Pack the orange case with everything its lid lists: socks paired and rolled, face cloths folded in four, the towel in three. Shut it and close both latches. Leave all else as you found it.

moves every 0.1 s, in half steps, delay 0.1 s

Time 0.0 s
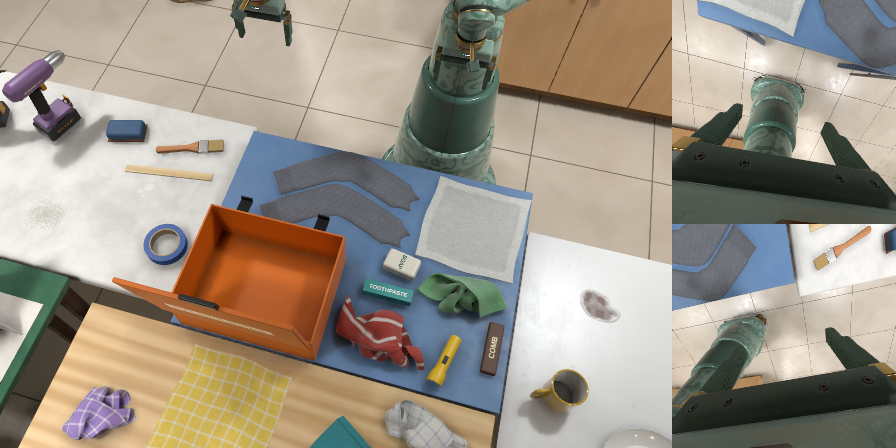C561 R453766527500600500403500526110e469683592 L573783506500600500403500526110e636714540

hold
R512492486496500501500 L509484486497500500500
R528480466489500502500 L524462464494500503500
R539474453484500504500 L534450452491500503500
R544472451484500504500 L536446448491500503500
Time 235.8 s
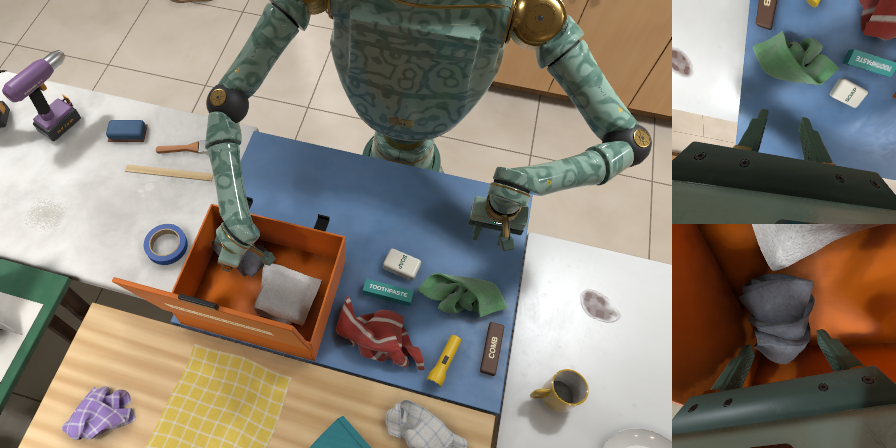C561 R430828412476593526473519406088e437753466 L580796402500600500403500525044e646750432

R499478499496500501500
R499478496496500501500
R500470497493500501500
R504460499491500503500
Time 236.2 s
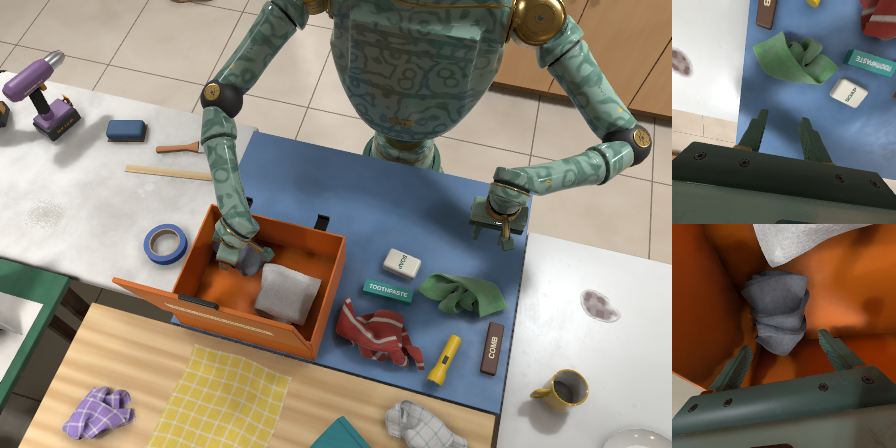C561 R430823412475594523472516405092e434751468 L580796402500600500403500525044e646750432

R504456499490500504500
R504452499490500504497
R510444505491500503500
R517438509491500503497
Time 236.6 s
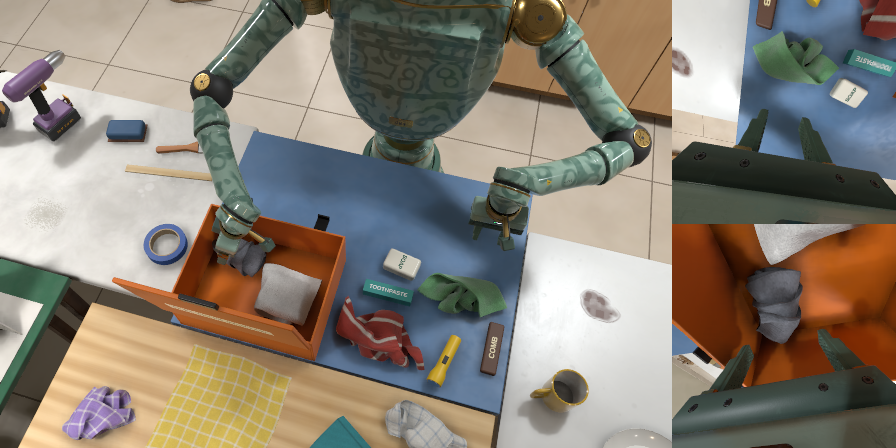C561 R431814411472595515472507404089e428747471 L580796402500600500403500525044e646750432

R519434509491500503500
R519438509493500501497
R512462508
R503488503500500500497
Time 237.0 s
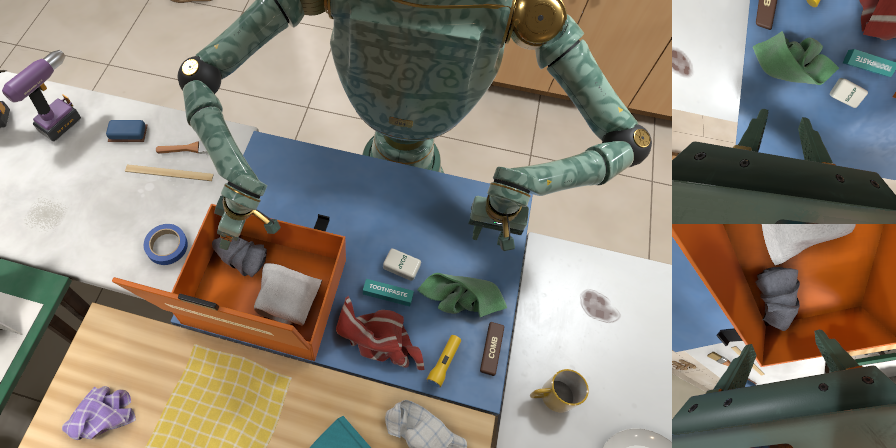C561 R435800413470595509472500404083e423741474 L580796402500600500403500525044e646750432

hold
R501500499500500500497
hold
R501498501500500500497
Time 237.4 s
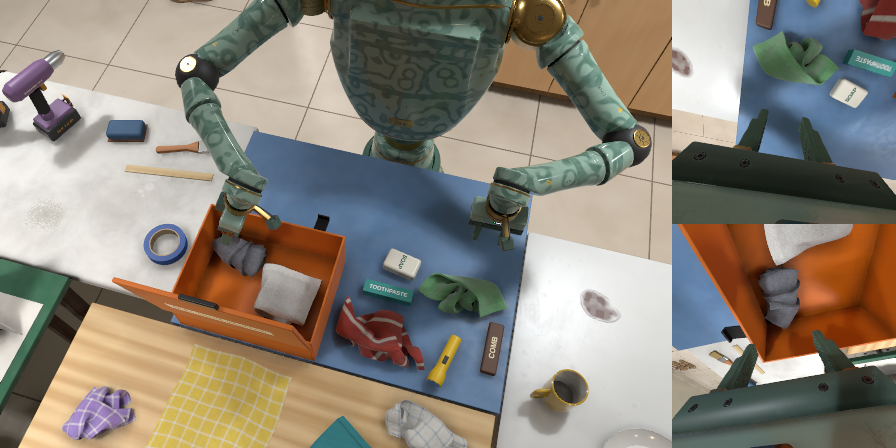C561 R436798413470595508472500404077e422740475 L580796402500600500403500525044e646750432

hold
R499498501500500500496 L497500500500508500500
L493504498500522500500
R500500500 L489506497500532500500
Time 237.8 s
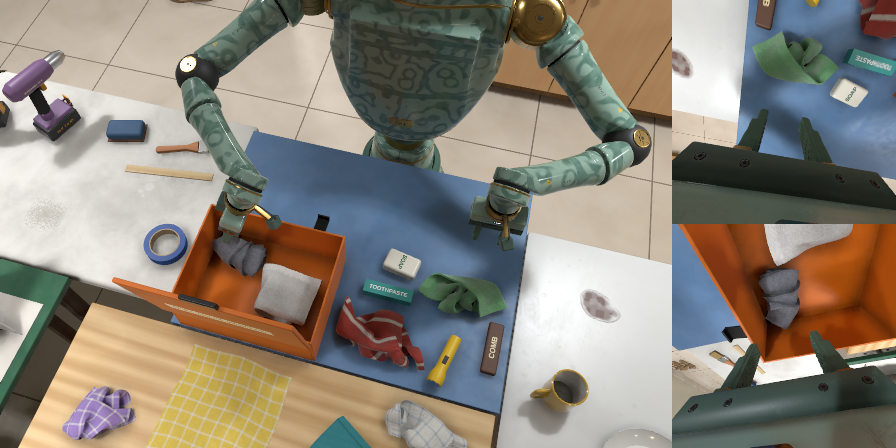C561 R436798413470595508472500404070e422740475 L580796402500600500404500528044e646750432

L487506495500536500500
L487506495500536500500
L489506497500536500500
L490506495499536499500
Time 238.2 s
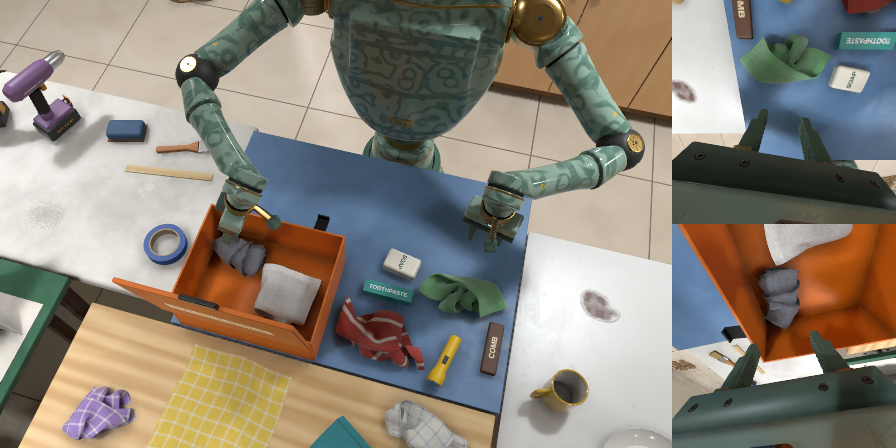C561 R436798413470595508472500404070e422740474 L577798401500600501415500552044e643752431

L489506497497538500500
L489506497499538501500e486518502
L487506495500536500500e484518501
L487506495500536500497e483514499
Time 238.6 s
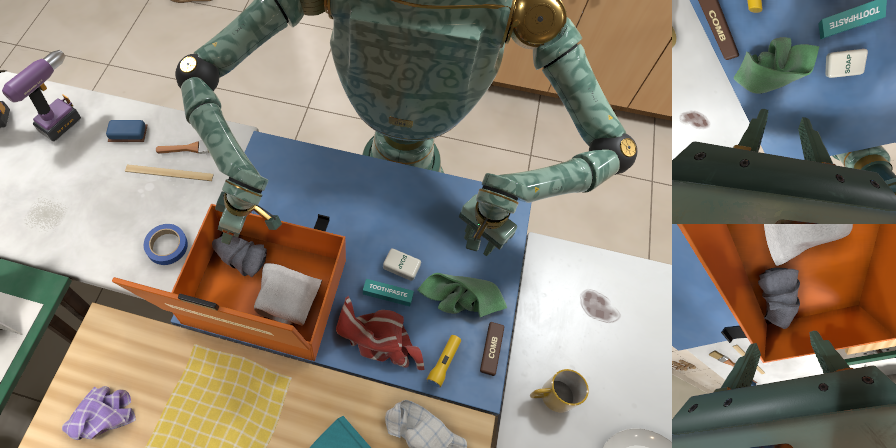C561 R436798413470595508473500404070e423740474 L575799400500600500433500574044e640755431

L489506497500536500497e486514499
L489506497500536500500
L487506495499536499500
L487508495497534500500
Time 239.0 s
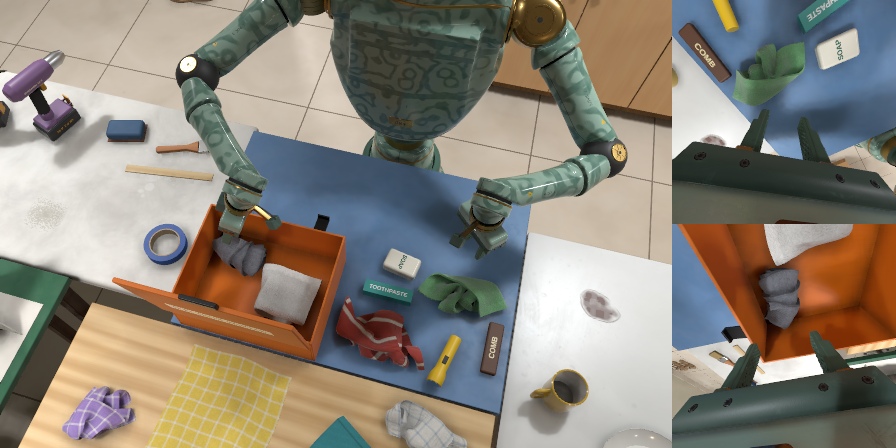C561 R436799413470595508473500404070e423740474 L572801399500600500457500590041e636758430

L489510497499536501500
L489512497500536500500
L487512495500536500500
L487512495500536500500
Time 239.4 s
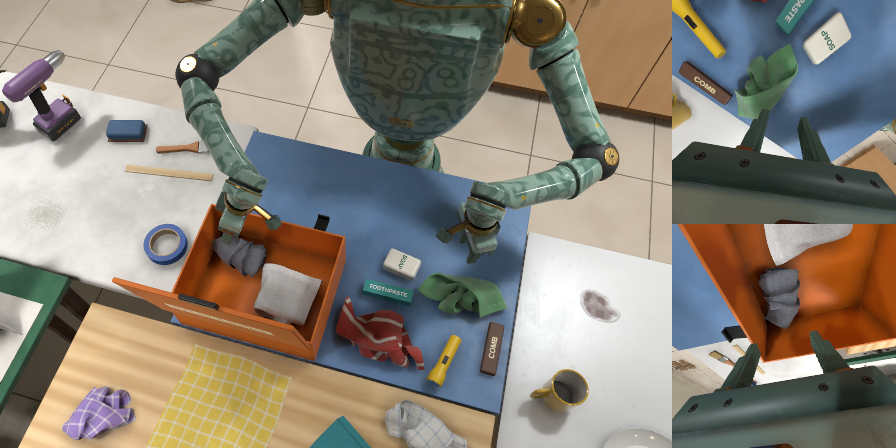C561 R436798413470595508472500404070e422740474 L570803398500600500483500599041e633761430

L489512497500536500500e481518504
L489510497500536500500e481518506
L487510498499536499500
L487512495497534500500
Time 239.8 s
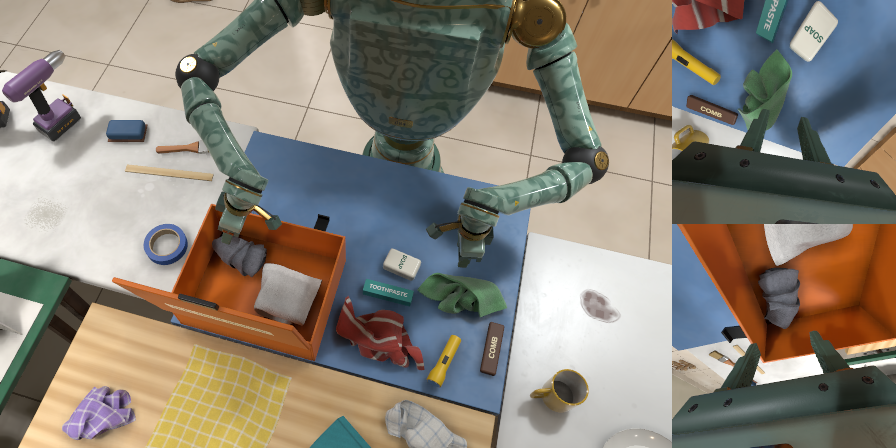C561 R436798413470595508472500404070e423740475 L567806397500600501512500599041e629764431

L487514495500536500500
L490512495500536500500
L489510497500536500500
L489510497500536500500
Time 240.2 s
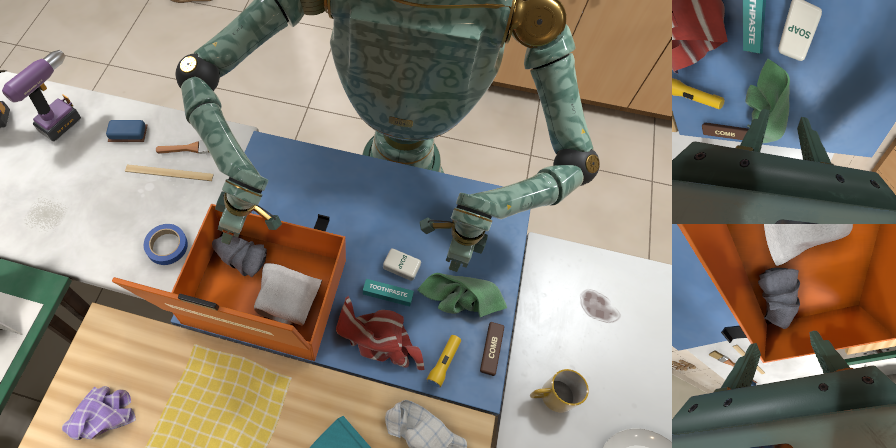C561 R436798413470595508473500404070e423740475 L564809395500600500539500592041e626767431

L487512495499536501500
L487514495499536501500e481518506
L489514497499536499500e480518508
L487516498500536500497
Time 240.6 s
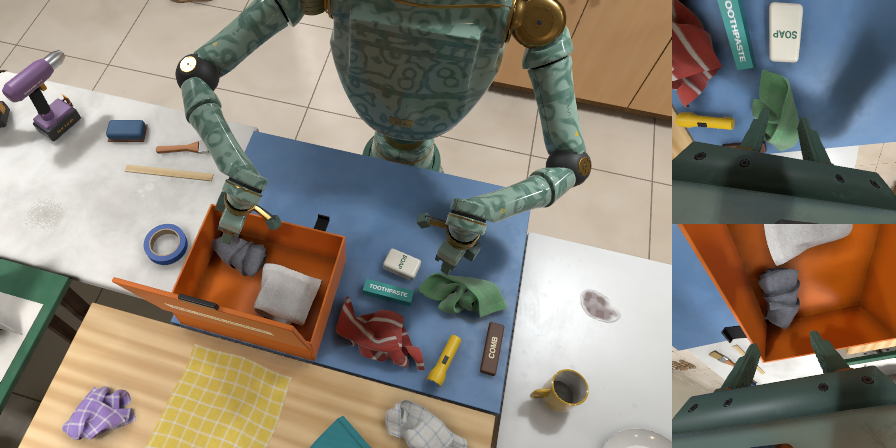C561 R436798413470595508472500404070e423740474 L561812394500600500563500578041e622770432

L487516495500538500500
L487516495500538500500
L487516495499536501500
L487516495497536500500
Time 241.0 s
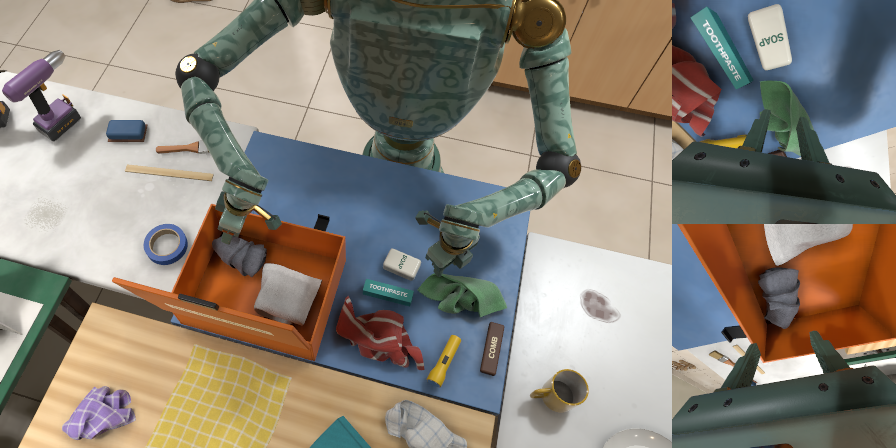C561 R436798413470595508472500404070e423740475 L559816393500600501583500556038e618772433

L489516497499538499500
L489516497500538500500
L487516495500538500500
L487516495500538500500
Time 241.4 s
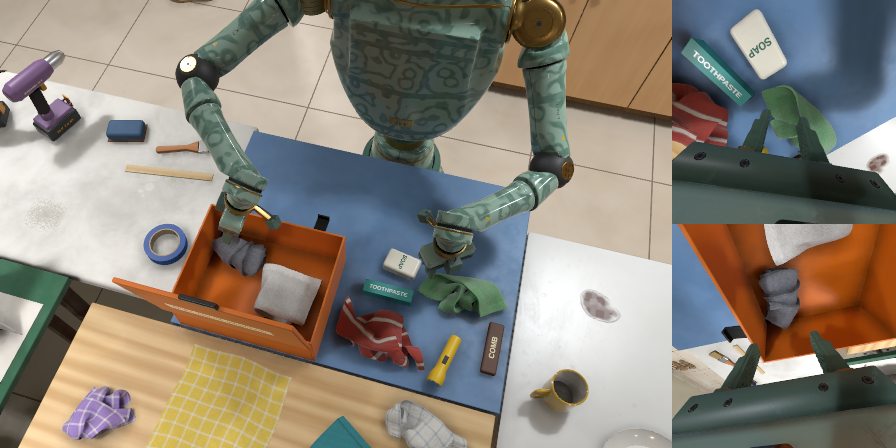C561 R436798413470595508472500404070e423740475 L556819392500600500595500531038e615773433

L487514495499536501500
L489514497499536501500
L489516497500538500500e484508504
L489514497500530500500
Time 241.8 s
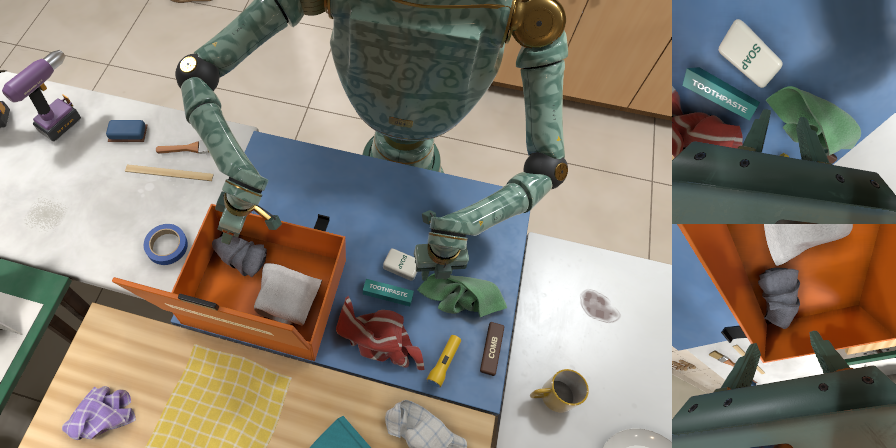C561 R436798413470595508473500404070e423740475 L553823391500600500600500502038e612774433

L494506500500514500500
hold
hold
hold
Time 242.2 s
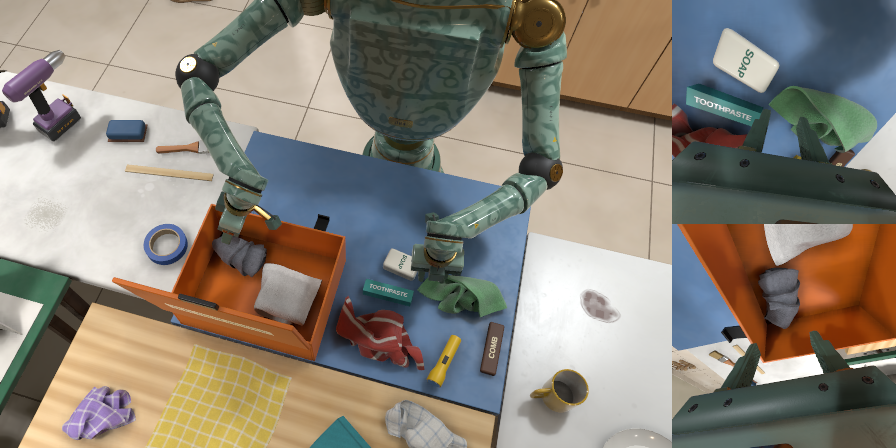C561 R436798413470595508472500404070e422740474 L552825391500600500599500488038e610775434

L500522497
L499544496
L497550497
L497546497
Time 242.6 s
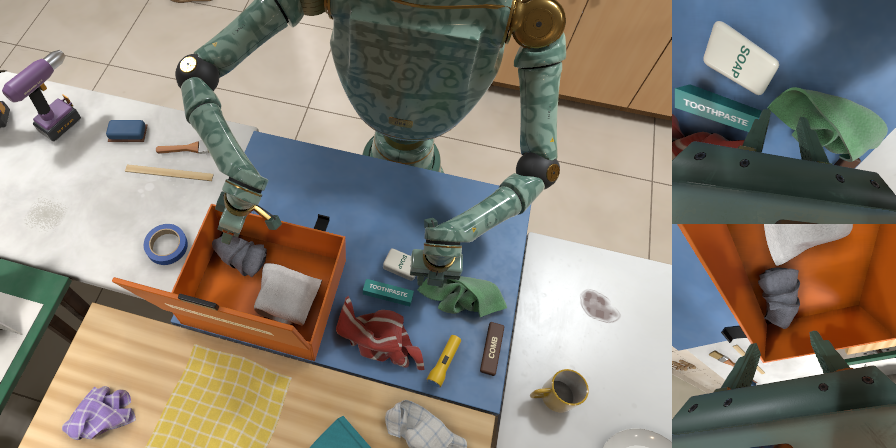C561 R436798413470595508472500404070e422740475 L551831390500600501599500488038e608776435

L500536497
L500526500
L500522503
L501520501499500501497
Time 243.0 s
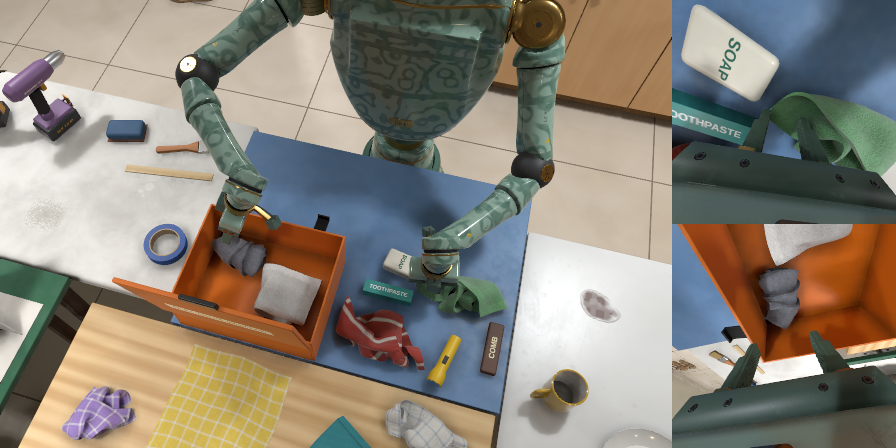C561 R436798413470595508473500404070e422740475 L551839390500600500599500488038e606777436

L501512501499500501509
hold
hold
hold
hold
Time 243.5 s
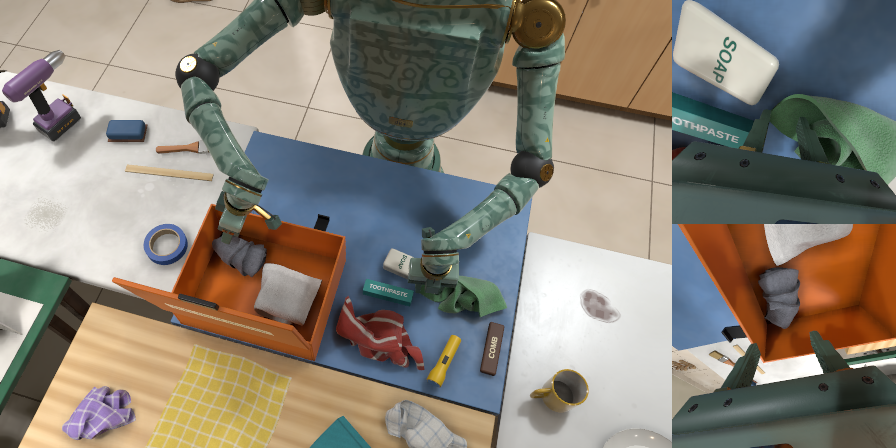C561 R436798413470595508472500404070e422740474 L551841390500600500599500488037e606778437

L501504501500500500490
L501504501500500500490
L501502501501500499504
hold
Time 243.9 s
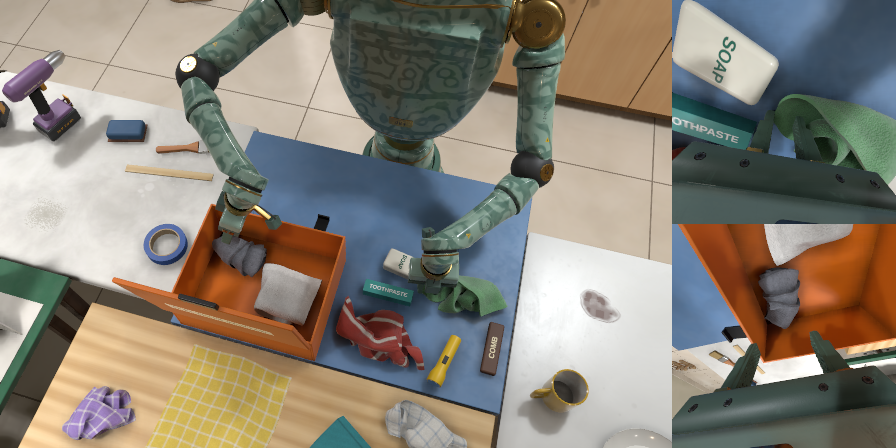C561 R436798413470595508473500404070e422740474 L551841390500600499599500488030e606778437

L500504500500500500500
hold
L501502501500500500490
L501504501500500500490
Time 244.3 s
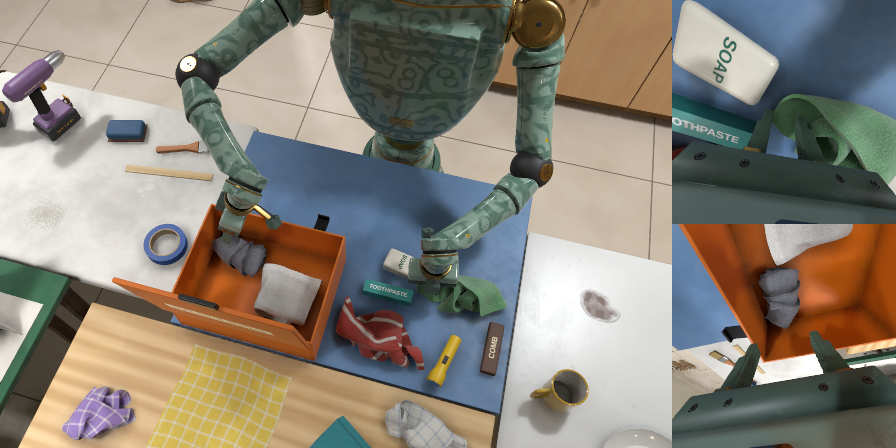C561 R436798413470595508473500404070e422740474 L551841390500600500599500488031e606778437

hold
L501502501501500501504
L501504501501500501497
L503504500500500500500
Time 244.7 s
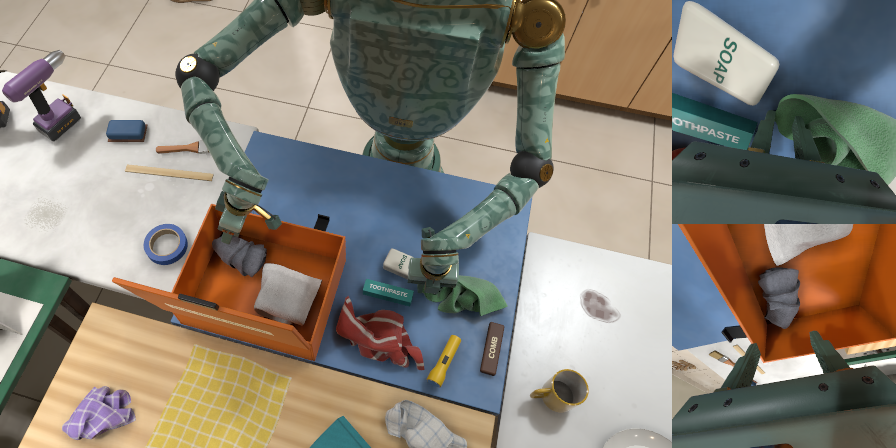C561 R436798413470595508472500404070e422740474 L551841390500600500599500488025e606778437

hold
hold
L501504501500500500492
hold
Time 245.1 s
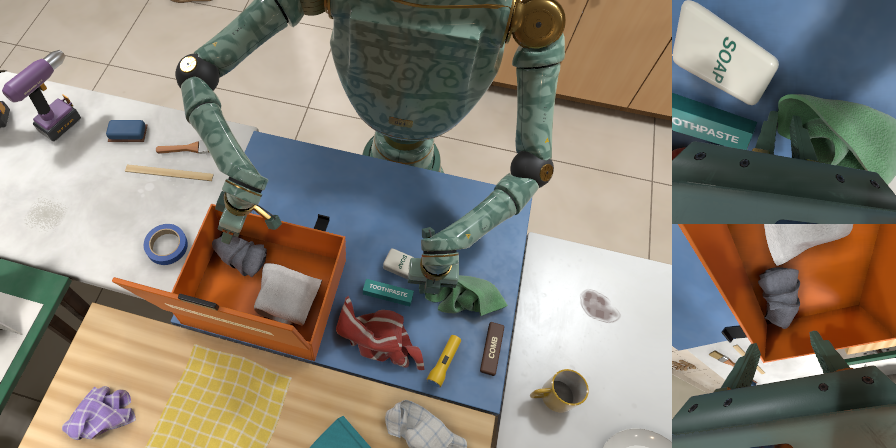C561 R436798413470595508472500404070e422740475 L551841390500600500599500488012e606778437

hold
L501502501500500500496
hold
hold
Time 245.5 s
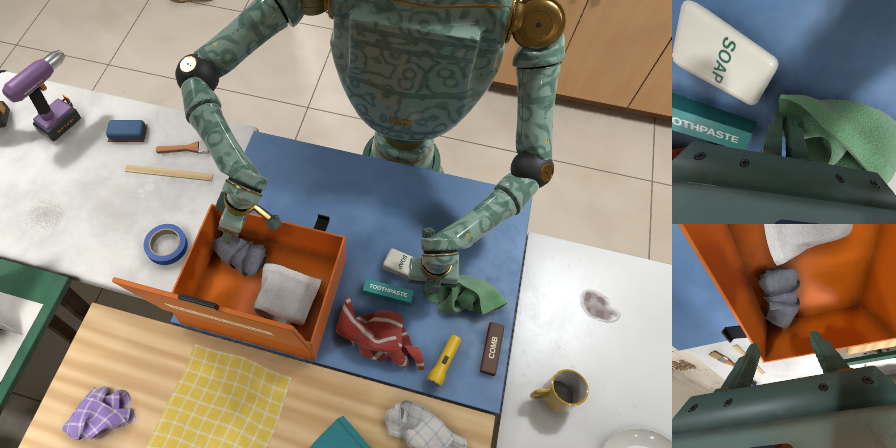C561 R436798413470595508472500404070e422740474 L551841390500600499599500488006e606778437

L500504500500500500495
hold
hold
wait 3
R507490502497500491497 L504480502500494500500
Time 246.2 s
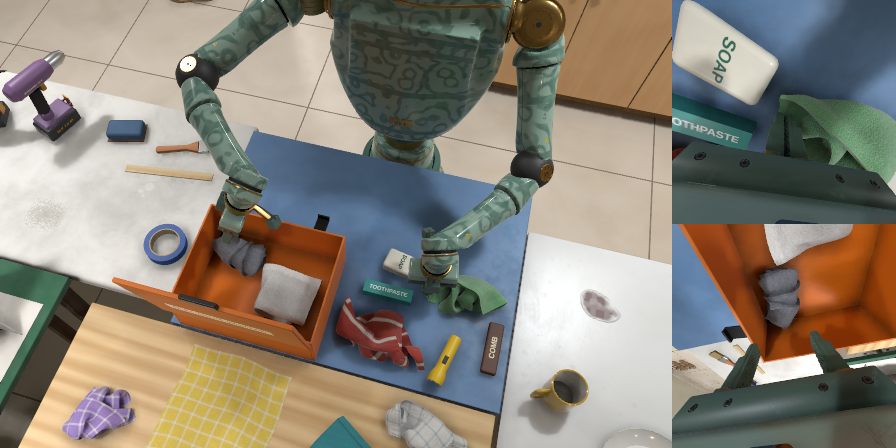C561 R436798413470595508473500404070e422740474 L551841390500600499599500488003e606778437

R513480502496500484500 L507458502500490500500
R513476505494500481497 L507448502501490501500
R514478506494500481500 L508446503501490501500
R515480505495500480497 L507446502501488499500
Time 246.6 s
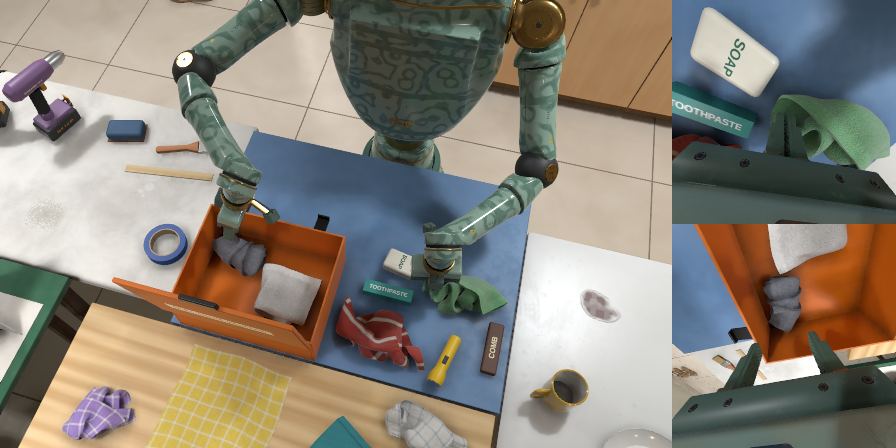C561 R438795413480598505473499404065e420739477 L552833390500600499600500493003e609777436

R517478503495500480500 L507446502501488499500
R520478506495500480497 L508444503503484500500
R514486506496500487500 L507464504503488500500e504494496
R506496503 Le499502501
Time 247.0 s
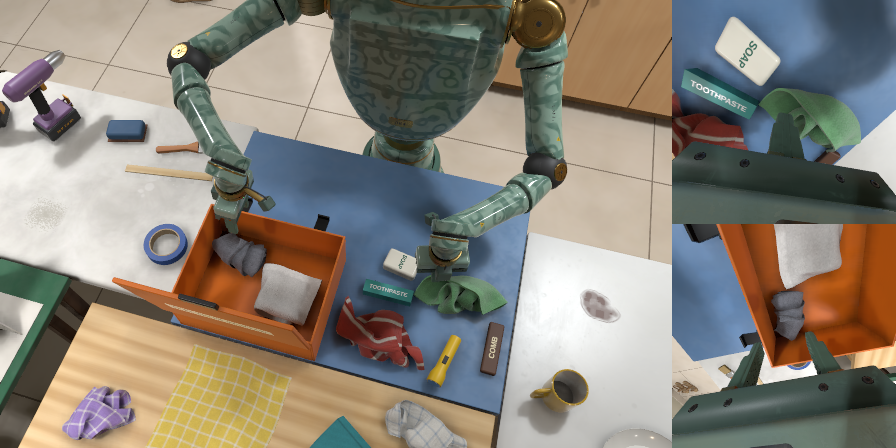C561 R441790415495600501473500404059e417737481 L554821390500600500600500504000e612774433

hold
hold
hold
L499508501500484500509
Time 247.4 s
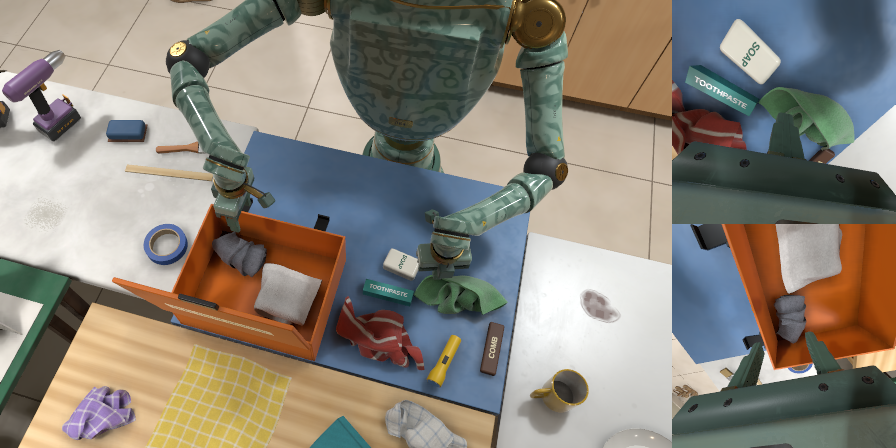C561 R442790415496600501473500404059e417737482 L554820390500600501600500505000e612774433

L497516500500468500514
L497518500500464500500
L496518498500464500507
L494518500500464500500
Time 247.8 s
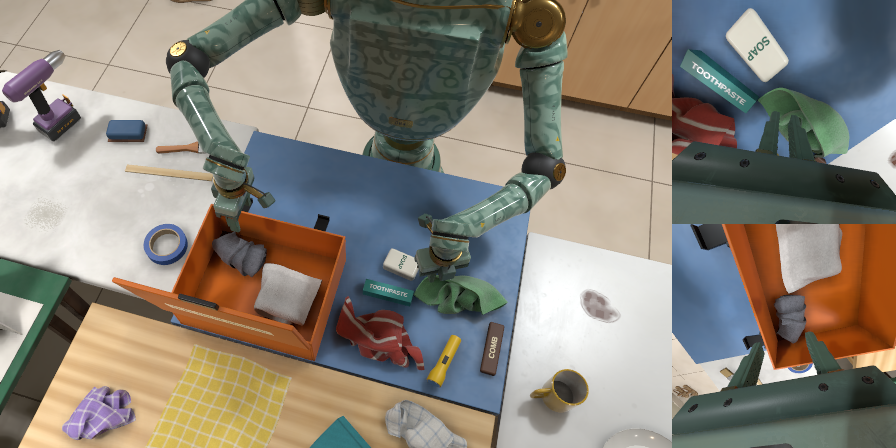C561 R442790415496600501473500404059e417737482 L554823390500600501597500524014e611775434

L497518500500462500508
L497520500499464499500
L496520498497464500507
L497518500499464501500
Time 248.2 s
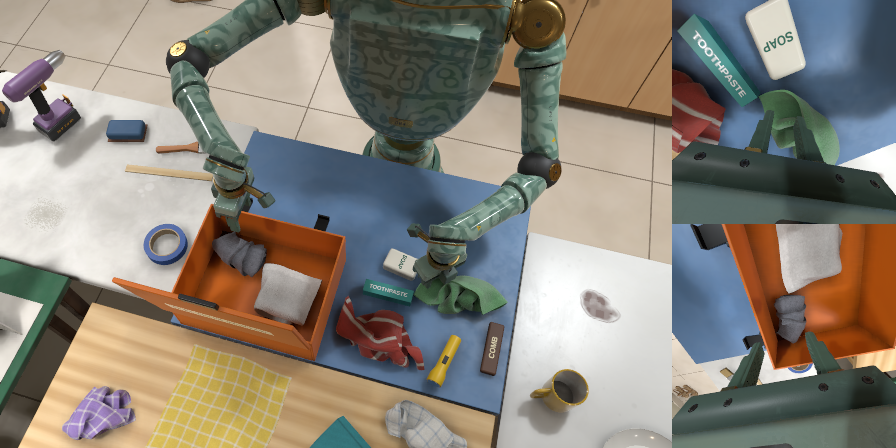C561 R442790415496600501473500404059e417737482 L553827390500600501586500551029e609777435

L497518500500464500507
L497518500500464500500
L496518498500464500507
L494518500500464500500
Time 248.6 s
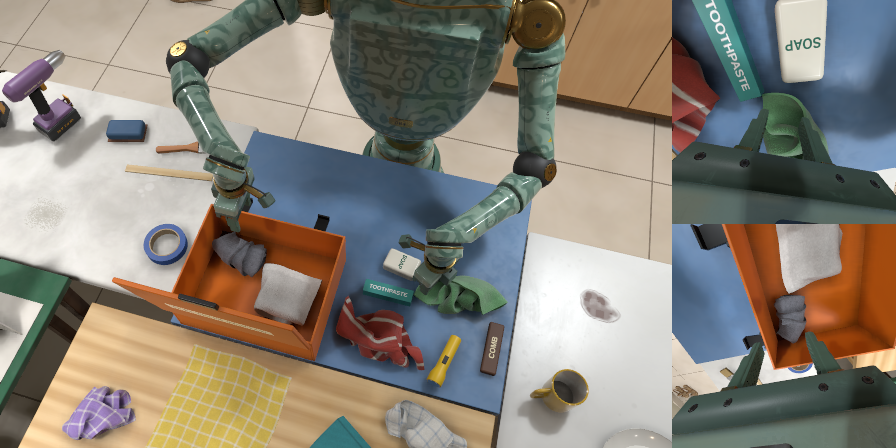C561 R442790415496600501473500404059e417737482 L552832390500600500569500573043e607778437

L497520500500466500500e487512512
L500522500500480500500
L499526501
L500526500
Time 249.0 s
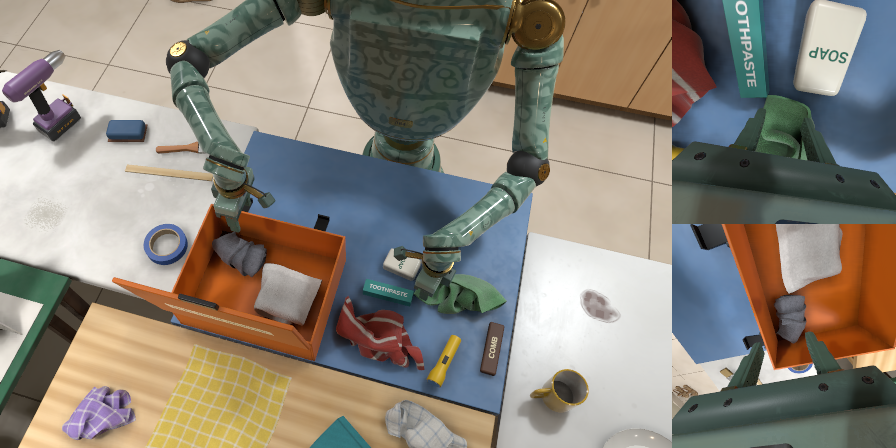C561 R442790415496600501473500404059e417737482 L551836390500600501550499586050e605780439

L501524501499500501500
L501514501
hold
hold
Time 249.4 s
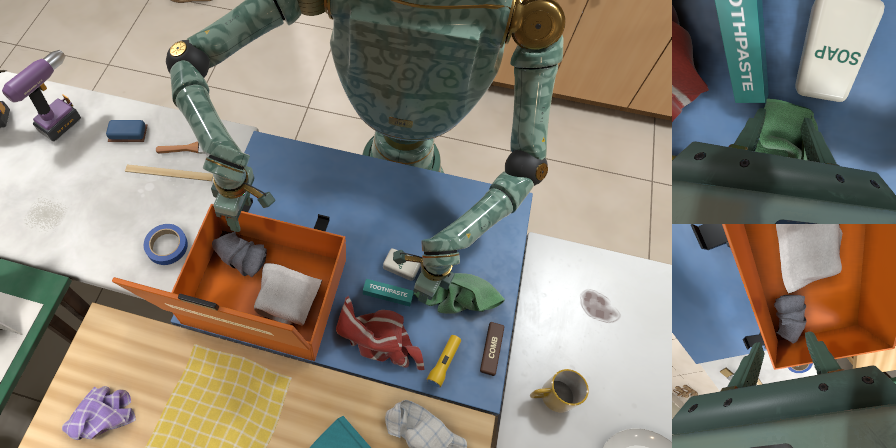C561 R442790415496600501473500404059e417737482 L551840390500600500550500587050e604780439

hold
L501506501499500499490
L501506501499500499490
L500506500499500501500
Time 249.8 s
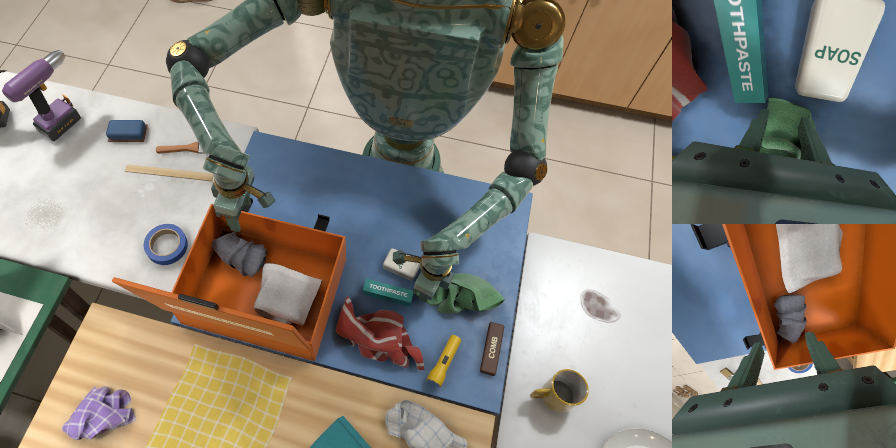C561 R442790415496600501473500404059e417737482 L551840390501600500550499587040e604780439

L500506500499500501504
L500506500499500501496
hold
hold
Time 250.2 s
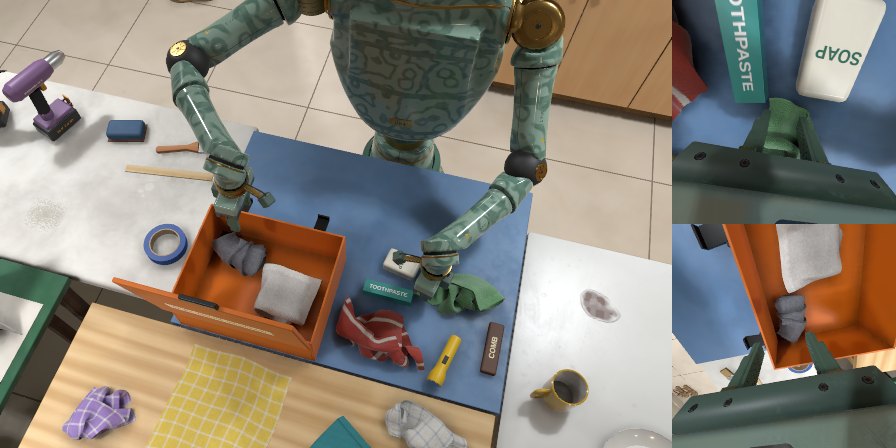C561 R442790415496600501473500404059e417737482 L551840389500600500550500587037e604780439

hold
L500506500499500501493
hold
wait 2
L501508501500500500494
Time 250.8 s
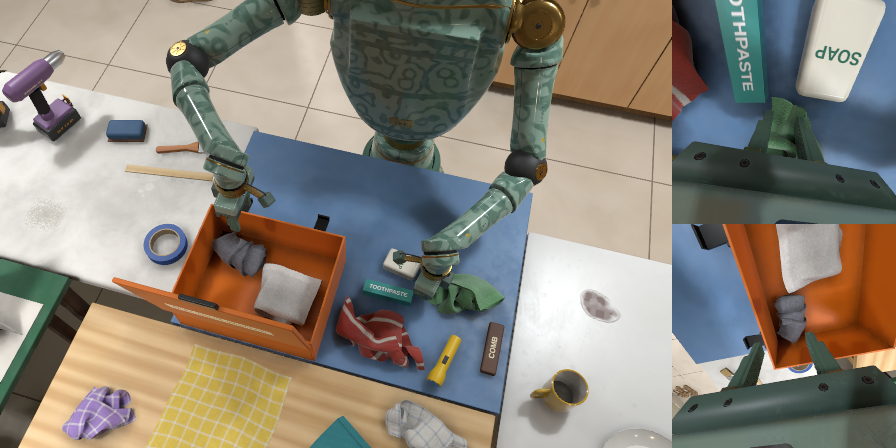C561 R442790415496600501473500404059e417737482 L551840389500600500550500587030e604780439

hold
L500506500
hold
L500506500499500501493
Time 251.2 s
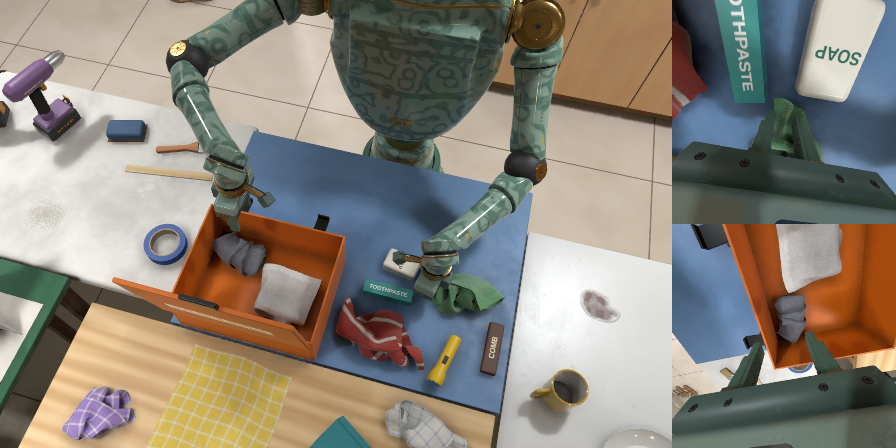C561 R442790415496600501473500404059e417737482 L551840390500600501550499587024e603780439

hold
hold
hold
L500506500499502501494
hold
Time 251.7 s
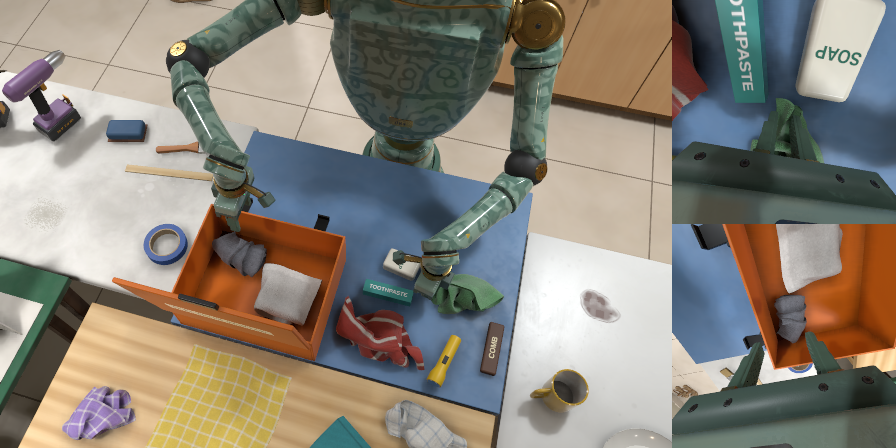C561 R442790415496600501473500404059e417737482 L551840390500600500550500587013e604780439

L501508501500500500500
hold
L500506500500500500496
hold
hold
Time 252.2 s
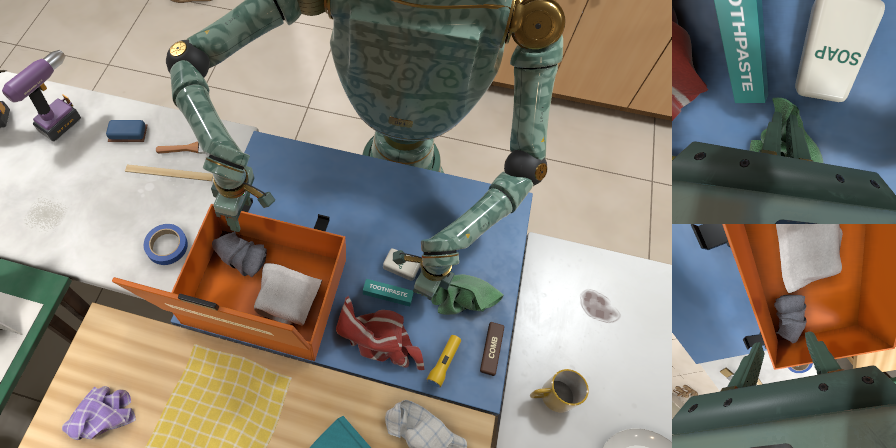C561 R442790415496600501473500404059e417737482 L551840390500600500550500587008e603780439

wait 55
R503498500499500496497 L503492500
R506494500499500493500 L506478500
R507494502499500493500 L507468502499500501495
R507494502496500493500 L507464502
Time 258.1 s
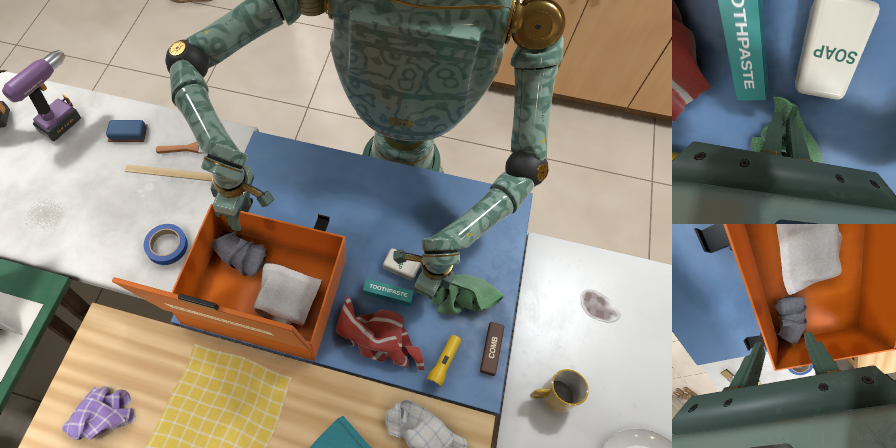C561 R442789415499600500473500404056e417737482 L552838389500600500550500587007e605780439

R508494503497500491500 L506464503
R507494502499500493500 L504466502
R507494502499500493503 L506466500
R508492503497500491500 L507462499
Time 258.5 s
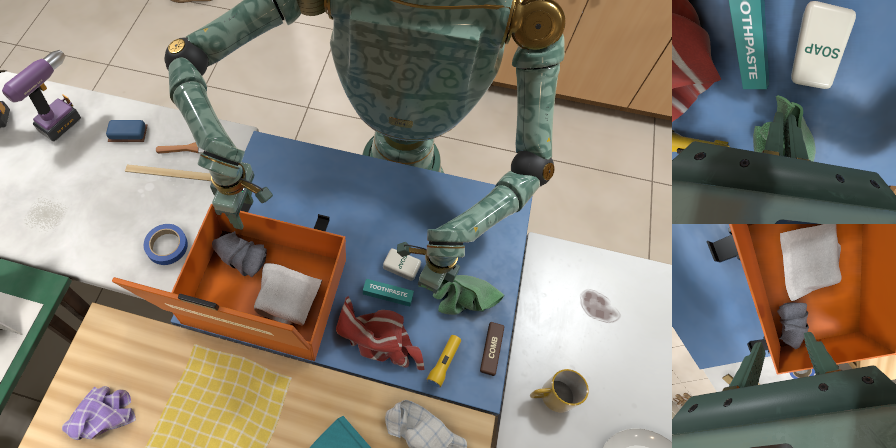C561 R444788415505600499472500404056e416737484 L553831390500600500550500587004e607779438

R515488505495500486500 L508448503501498501500
R525484507494500479500 L511434506501496501500
R528482507495500477500 L514428509501494501500
R528480507494500479497 L514428509503494503500
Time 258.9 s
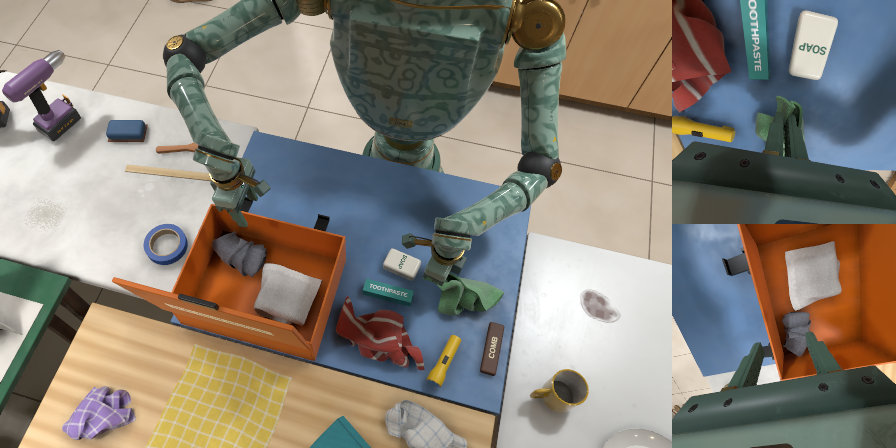C561 R448786416516599495473500404059e415738487 L555819390499600500549501587004e611777436

R529480508492500477500 L512428508503494503500
R528482510494500476500 L512426508503494503500
R528482507494500476500 L512426508503494503500
R528480507494500476500 L511426509504494504500
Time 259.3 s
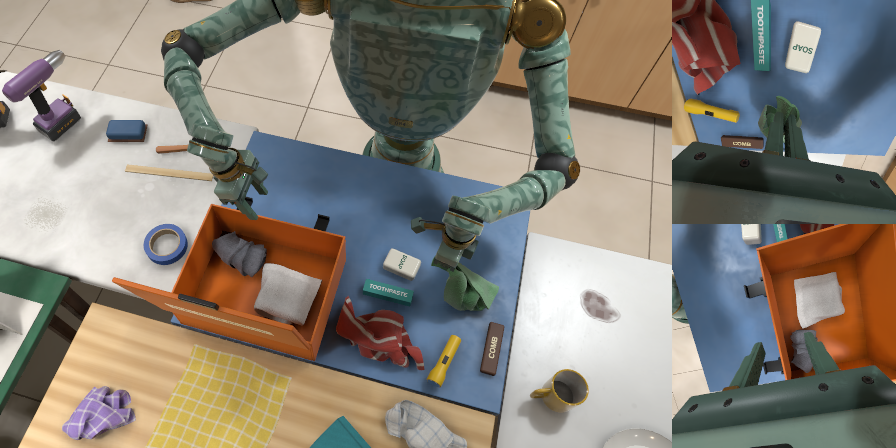C561 R454782418533594491473500404056e413738491 L558803392497600500545501589004e617769430

R531480510494500476500 L505426514504494504500
R535482511492500474497 L496426520505494506500
R535482511492500474500 L492426521504494507500
R536482513492498474500 L491426519504494507500e511452479
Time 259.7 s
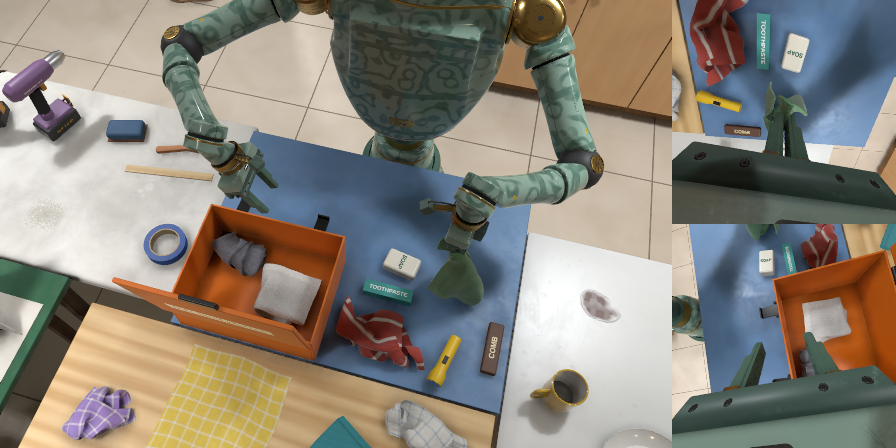C561 R461778419550586486473500404053e412740496 L559787395493600502541501591004e624757423

R535480511492498474500 L492426521505494509500
R534480513492498474497 L492426521504494507500
R534480513494500473500 L492428521504494507500
R534482513494500473500 L488428522504494507500e512436483
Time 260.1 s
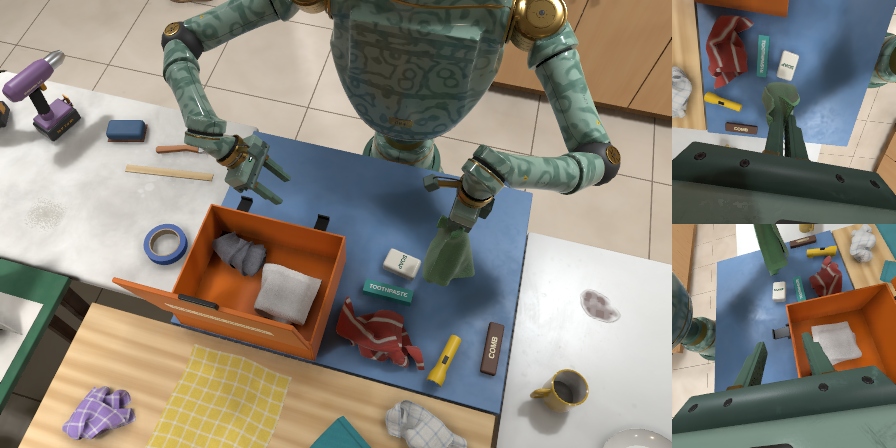C561 R469773422565573482474500403050e411741500 L557770399487599504537501593004e626745419

R534488513492498474500 L475438526505494509500e499448484
R534492513492500477500 L461448531505494512500e482468487
R534494513494500479500 L454450532505494512500e474478486
R534494513495500477500 L452450534502494511500
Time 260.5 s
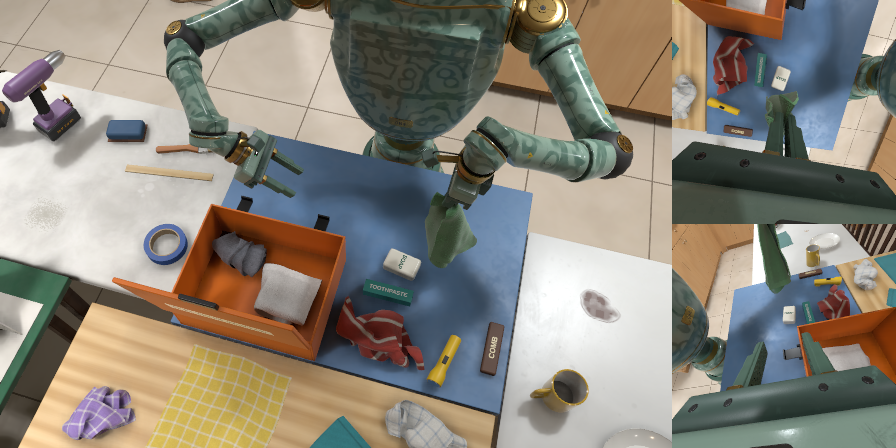C561 R476771424578559479474500403050e411744505 L551757405480598507533500595004e626735415

R534494513495500477500 L455452534502494511500
R531494512494500479500 L455452534504494510500
R531494512494500479500 L454452532505494512500
R529494511495500480500 L456454530505494512500
